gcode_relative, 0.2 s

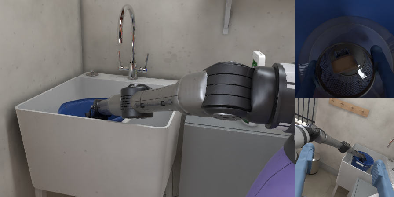R 385 -66 1218, -34 94 -7, 94 34 5, 100. L 491 767 632, 13 32 -94, 93 -37 0, 87. Camera -494 291 1223, 92 22 -32, 24 -97 3

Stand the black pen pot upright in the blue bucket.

T2 G91 G1 X0.0 Y0.0 Z0.0 A0.0 B0.0 C0.0 S77.4
